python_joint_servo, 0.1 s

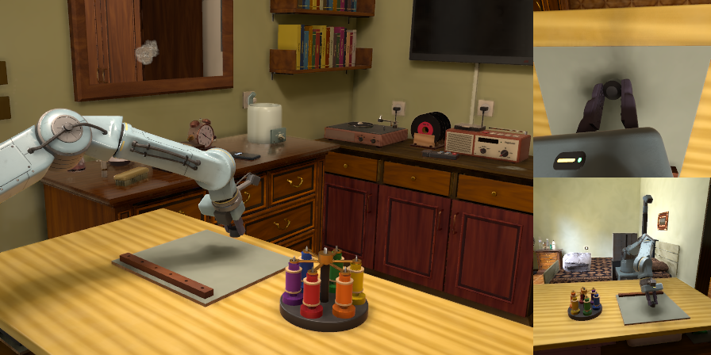R joints -11 65 -39 57 46 54 116, 829 -36 68, 49 10 -87, 23 -97 2, 24. Torso joints 527. Base. Camera -83 -967 527, 71 66 -25, 68 -73 1
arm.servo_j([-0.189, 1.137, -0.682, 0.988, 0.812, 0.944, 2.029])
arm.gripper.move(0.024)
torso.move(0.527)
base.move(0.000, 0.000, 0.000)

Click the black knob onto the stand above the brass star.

arm.servo_j([-0.138, 1.089, -0.680, 1.051, 0.813, 0.944, 1.989])
arm.gripper.move(0.016)
